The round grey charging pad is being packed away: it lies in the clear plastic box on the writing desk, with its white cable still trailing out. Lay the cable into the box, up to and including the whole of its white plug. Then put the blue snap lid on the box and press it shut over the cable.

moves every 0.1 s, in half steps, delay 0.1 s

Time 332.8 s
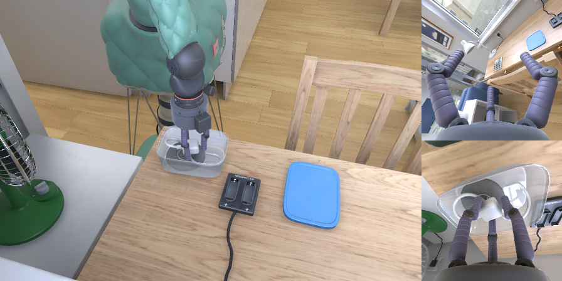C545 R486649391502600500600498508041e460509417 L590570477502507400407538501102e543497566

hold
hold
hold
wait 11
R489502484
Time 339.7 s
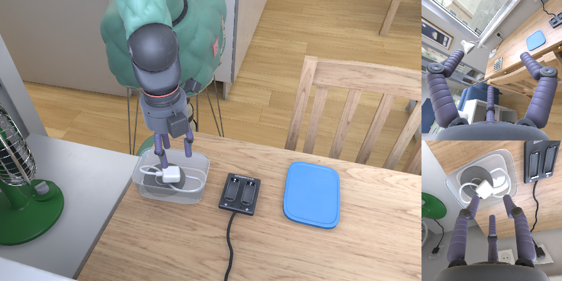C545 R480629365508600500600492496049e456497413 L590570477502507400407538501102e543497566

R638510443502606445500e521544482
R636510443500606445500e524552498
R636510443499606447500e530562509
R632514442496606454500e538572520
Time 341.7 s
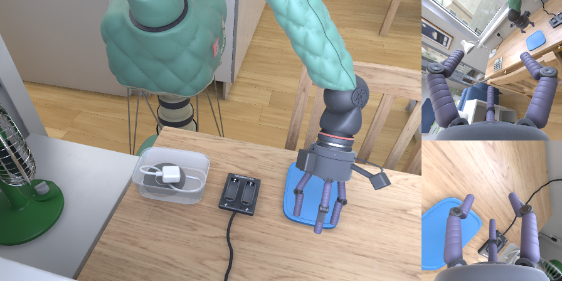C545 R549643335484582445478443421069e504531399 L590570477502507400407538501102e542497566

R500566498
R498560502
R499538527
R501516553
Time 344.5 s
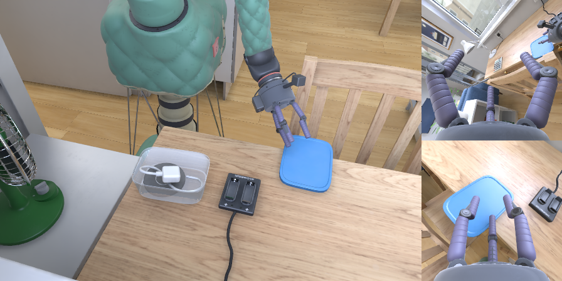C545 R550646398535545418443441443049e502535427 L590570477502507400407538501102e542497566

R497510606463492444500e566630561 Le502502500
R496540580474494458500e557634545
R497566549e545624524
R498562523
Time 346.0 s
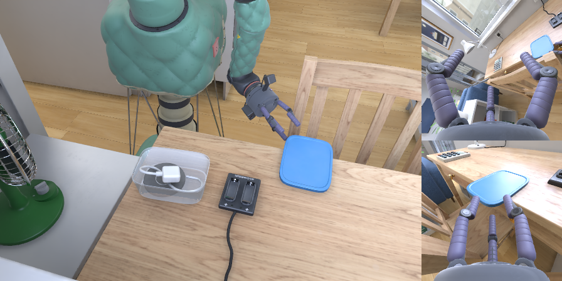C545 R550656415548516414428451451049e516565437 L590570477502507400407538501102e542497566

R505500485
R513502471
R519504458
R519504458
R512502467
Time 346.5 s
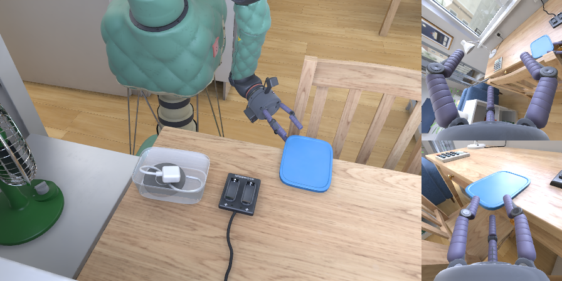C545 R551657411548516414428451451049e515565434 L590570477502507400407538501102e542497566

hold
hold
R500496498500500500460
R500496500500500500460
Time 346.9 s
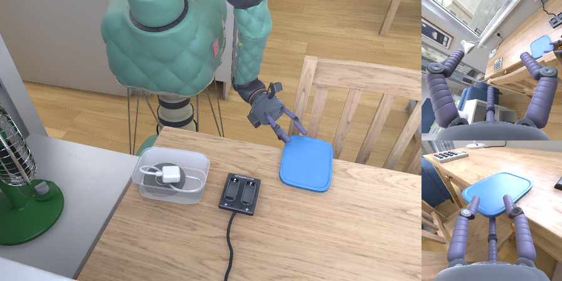C545 R553658407548516414428451451049e515566431 L590570477502507400407538501102e542497566

R500498500500500500460
hold
hold
R498496500500500500460
hold
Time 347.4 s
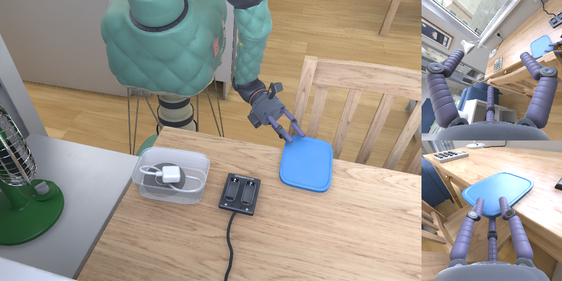C545 R553657407548516414428451451020e515566431 L590570477502507400407538501102e542497566

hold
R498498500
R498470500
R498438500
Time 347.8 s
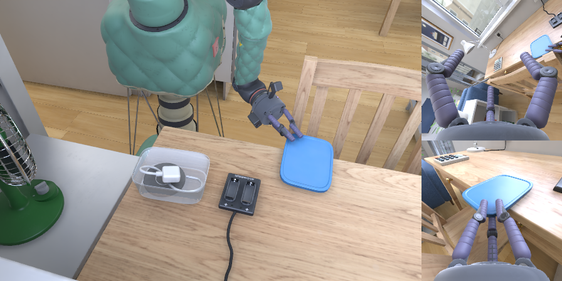C545 R553656407548513413428450452017e515565432 L590570477502507400407538501102e543497566

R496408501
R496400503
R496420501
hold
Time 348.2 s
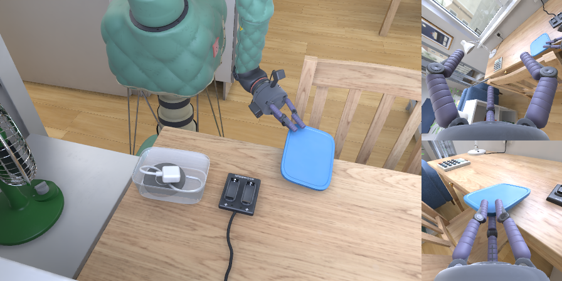C545 R553644407549516414429451450016e513550432 L590570477502507400407538501102e543497566

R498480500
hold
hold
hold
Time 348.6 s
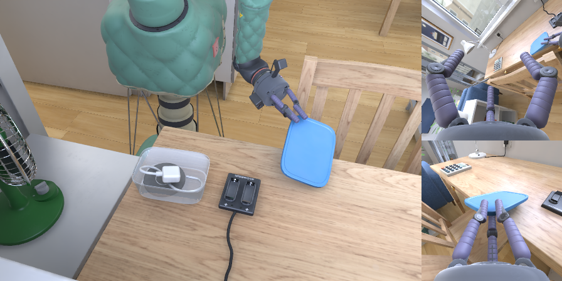C545 R553640407548516414429451450016e513548432 L590570477502507400407538501102e543497566

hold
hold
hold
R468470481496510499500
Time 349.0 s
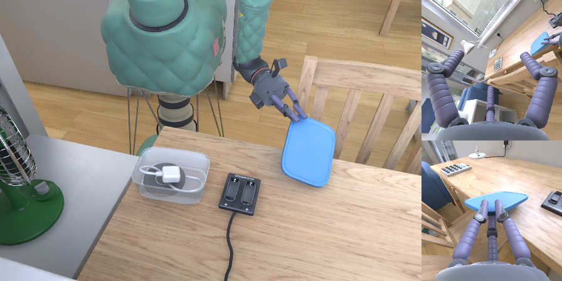C545 R553640407548516414428451451014e513548432 L590570477502507400407538501102e542497566

R434444463493518495500
R405424446489526494500
R390422441489532494500
R383436436487548496500
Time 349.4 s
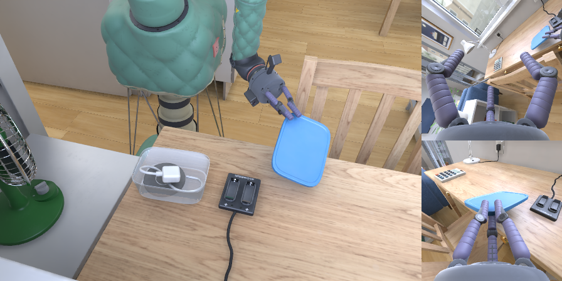C545 R546634403543513411425450457013e509544430 L590570477502507400407538501102e542497566

R379454434486562499500
R372472432486574499500
R370484434486580499500
R377494439486582501500
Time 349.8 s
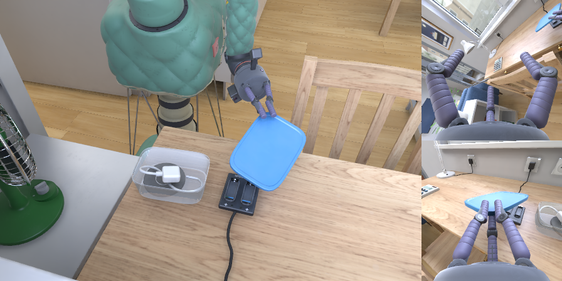C545 R528626393516506402415449483013e505540426 L590570477502507400407538501102e543497566

R389502447488582502500
R407508458489582506500
R423512467491582508500
R433514476493582507500
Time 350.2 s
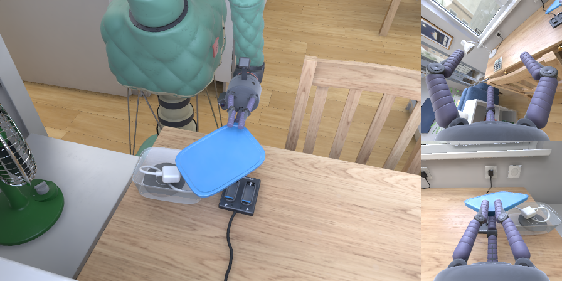C545 R510626383473499404417449523013e504544423 L590570477502507400407538501102e543497566

R440516480493580507500
R450516485495568507500
R459512487495556507500
R468510490497546505500e510536468
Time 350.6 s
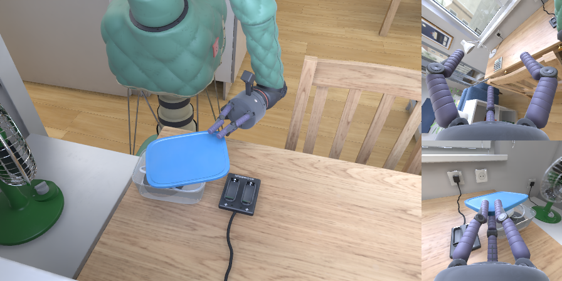C545 R499629379433493426440447560013e506553417 L590570477502507400407538501102e542497566

R470506491497540505500e522528453
R479504494498528502500e525518457
R487502498e519508470
hold
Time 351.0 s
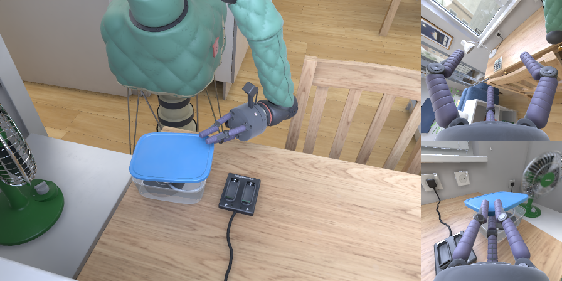C545 R495630378420490441455447572013e509556411 L590570476502507400407538501102e543497566

hold
hold
hold
R494516503496500499500
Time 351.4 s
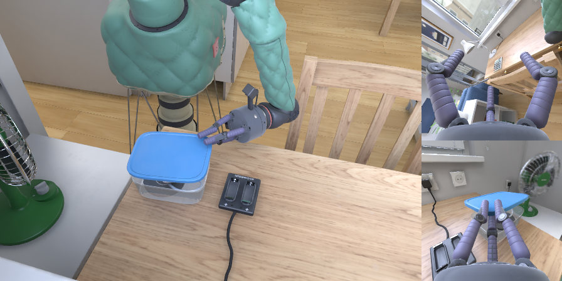C545 R495630378419490443456447572013e509556410 L590570477502507400407538501102e542497566

R491532506494498499500e508538497
R489546506492498499500e509552494
R492546503496498499510e511550494
R496534503498498498509
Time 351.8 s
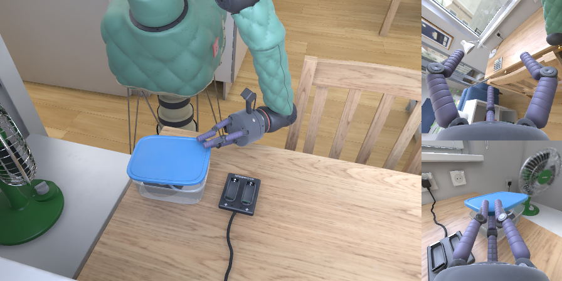C545 R494634378419488443455449573013e510560410 L590570477502507400407538501102e542497566

hold
hold
hold
hold
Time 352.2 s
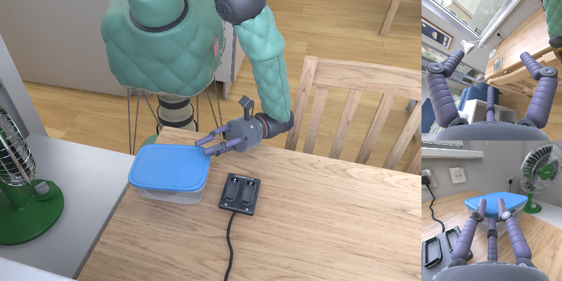C545 R494639379419488442455450574022e511564409 L590570476502507400407538501102e542497566

hold
hold
hold
hold
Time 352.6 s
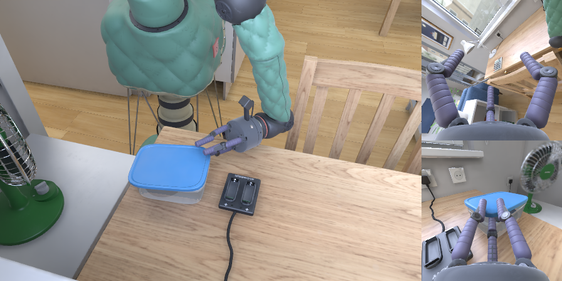C545 R494639379419488442454450573022e511564409 L590570476502507400407538501102e542497566

R498496502
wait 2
R506498509500494500500
R515498516500486500500
R522498522500478500500
R525496524500474500500
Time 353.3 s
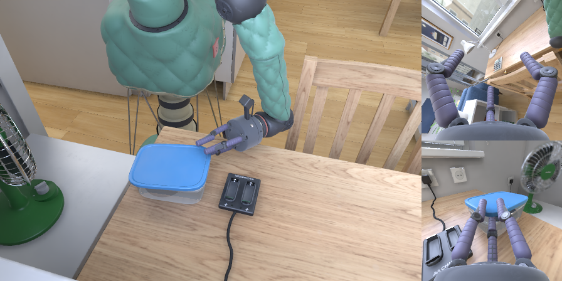C545 R495639380422488439452450572022e512564411 L590570476502507400407538501102e542497566

R525496524500474500500
R524492522500476500500
R517466517500482500500e519466507
R508436511e530438485
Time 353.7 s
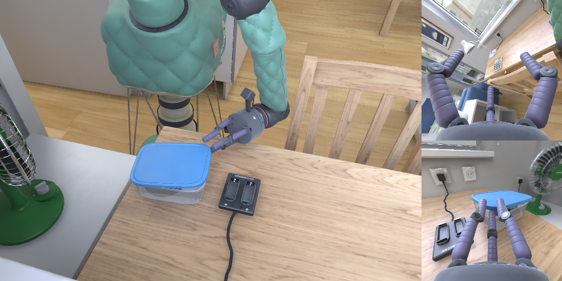C545 R499639383430488430443450565022e513563414 L590570477502507400407538501102e542497566

R498416500506492501527e529412470
R486428490523484506500
R474452482543472513500
R463478476560462518500
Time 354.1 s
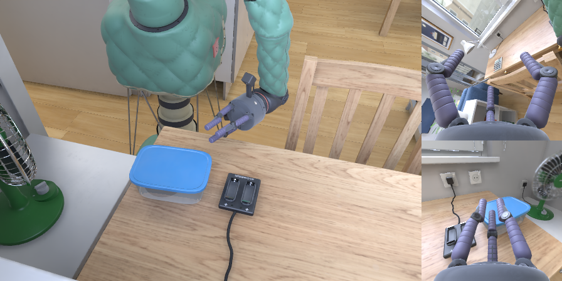C545 R500629384435491425439447559022e517552411 L590570477502507400407538501102e542497566

R456494471569456520500
R454502470573454521500
R452506470573454521500
R452508472573454523500
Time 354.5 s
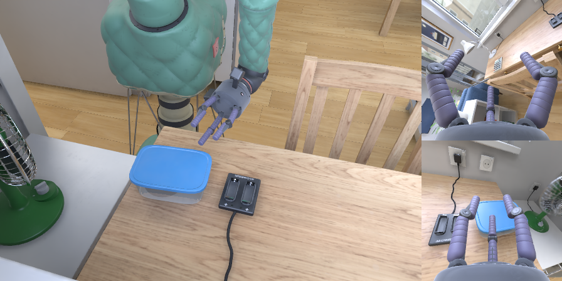C545 R493627378456517412437424517049e505531406 L590570477502507400407538501102e542497566

R451510474575454521500
R451510474575452521500
R449508477575452521500
R449506477575452521500
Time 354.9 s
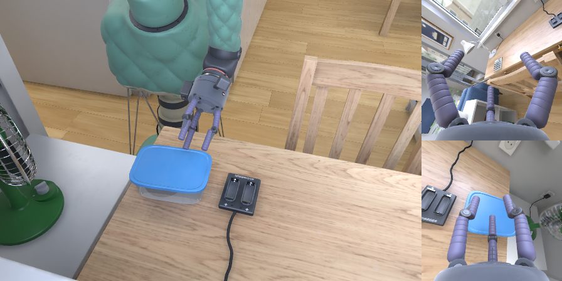C545 R486629374471545415446419476049e492519401 L590570477502507400407538501102e543497566

R449504479575452521500
R449504479575452521500
R452502482568456518500
R467500488547470512500
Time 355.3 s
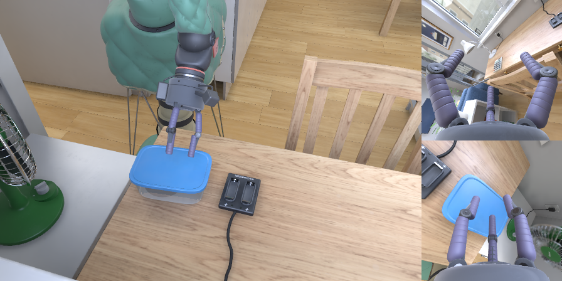C545 R478631370485576437470436429049e466497401 L590570476502507400407538501102e543497566

R481498495525484506500
hold
hold
hold
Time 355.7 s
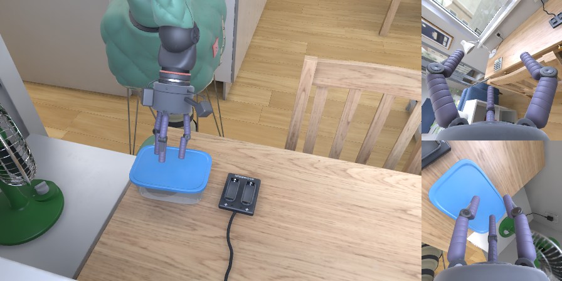C545 R474631368488585448480447418049e463494402 L590570476502507400407538501102e543497566

R498496500500500500500
hold
hold
R500514502
R500532502
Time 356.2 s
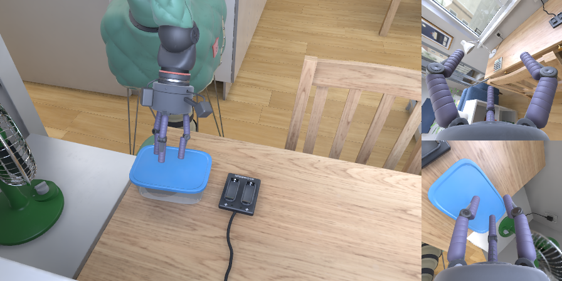C545 R474631368488585448480447418049e463494402 L590570476502507400407538501102e543497566

R498544502
R498542502
R498536502
R499530504
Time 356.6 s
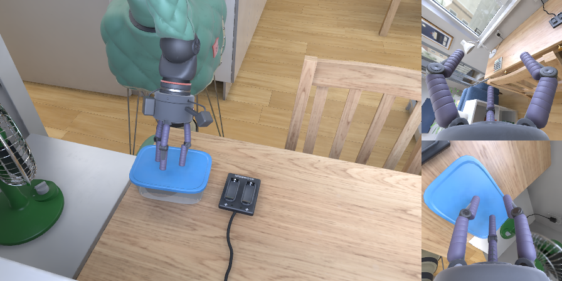C545 R475637368487585448480447418049e464499398 L590570476502507400407538501102e543497566

R498520502
hold
hold
hold
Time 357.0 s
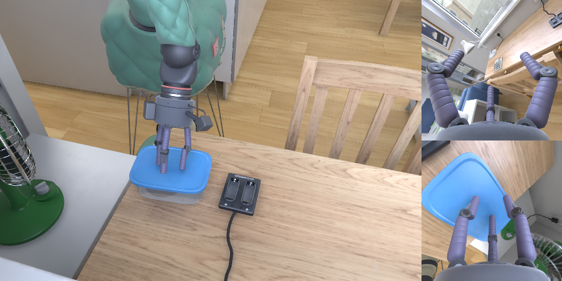C545 R474640368487584448480446418050e465502396 L590570477502507400407538501102e543497566

R498514502
R498520502
R498528502
R498532502
R498532500
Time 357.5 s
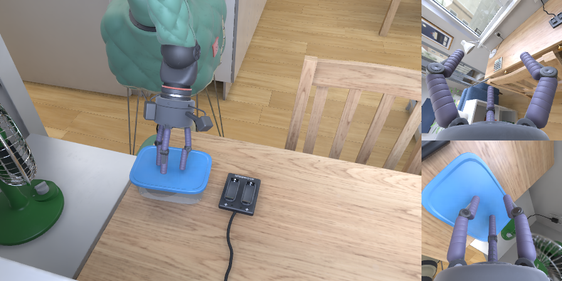C545 R475640368487584447480446418050e466503396 L590570477502507400407538501102e543497566

hold
hold
hold
R498496502
R497460505502500500529
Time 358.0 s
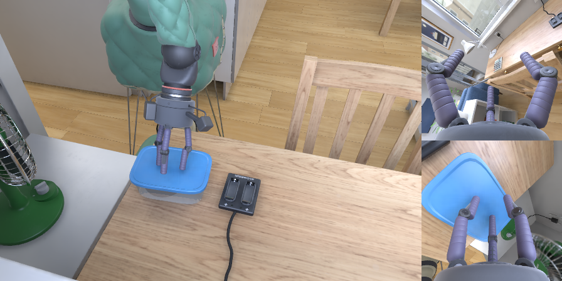C545 R475640368487584448480446418051e466503395 L590570477502507400407538501102e543497566

R495428517e480428548
R491396530
R489390551500500498500
R487394563e453412614
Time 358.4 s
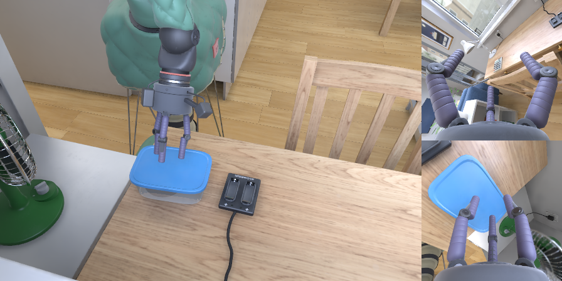C545 R474628372487585448480447418063e462491405 L590570476502507400407538501102e542497566

R486400568e444422632
R486408568e439432637
R489432551
hold
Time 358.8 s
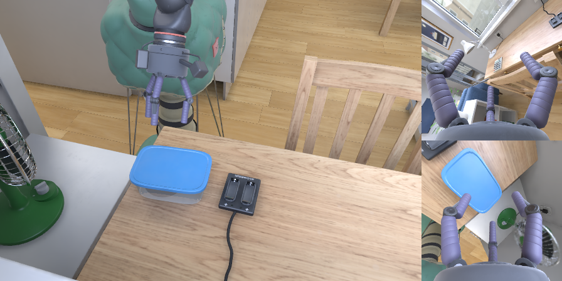C545 R472615381488585448480447418080e455481421 L590570477502507400407538501102e543497566

hold
hold
hold
hold
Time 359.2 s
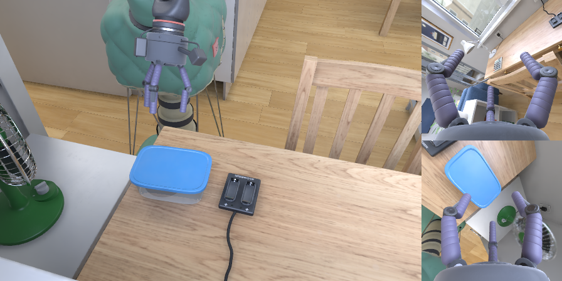C545 R472612383488585449480447417080e452478428 L590570476502507400407538501102e543497566

hold
hold
hold
hold
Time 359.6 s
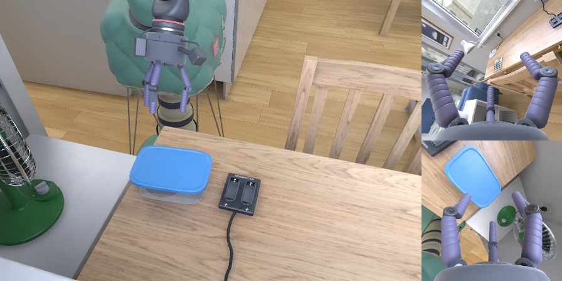C545 R472612383488585449480447417080e451478428 L590570477502507400407538501102e543497566

hold
hold
hold
hold
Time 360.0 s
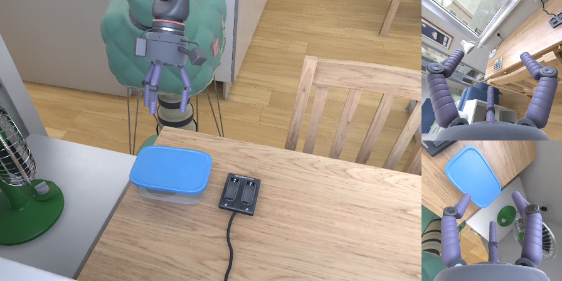C545 R472612383488585449480447417080e451478428 L590570476502507400407538501102e543497566

done
